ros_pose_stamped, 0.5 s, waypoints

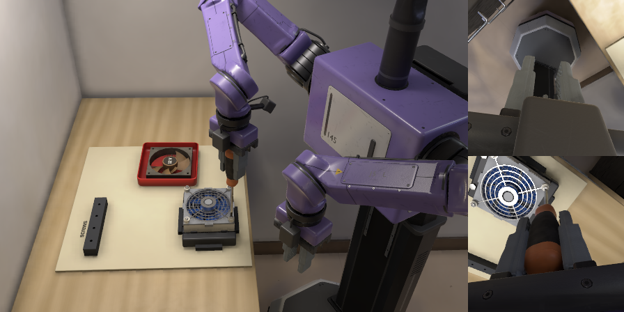R 379 -84 232, -1 0 -100, -29 96 0, 30. L 371 155 184, 0 0 -100, 24 -97 0, 26. Camera 793 625 948, -39 -66 -64, -87 49 2
right_pose: {position: {x: 0.3789, y: -0.0841, z: 0.2320}, orientation: {x: 0.146, y: -0.989, z: 0.000, w: 0.005}}
right_gripper: {position: 0.0297}
left_pose: {position: {x: 0.3711, y: 0.1554, z: 0.1835}, orientation: {x: 0.993, y: 0.120, z: 0.001, w: 0.001}}
left_gripper: {position: 0.0260}

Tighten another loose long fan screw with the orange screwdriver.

right_pose: {position: {x: 0.3789, y: -0.0850, z: 0.2318}, orientation: {x: 0.740, y: -0.672, z: 0.001, w: 0.002}}
right_gripper: {position: 0.0202}
left_pose: {position: {x: 0.3710, y: 0.1554, z: 0.1835}, orientation: {x: 0.993, y: 0.121, z: 0.001, w: 0.000}}
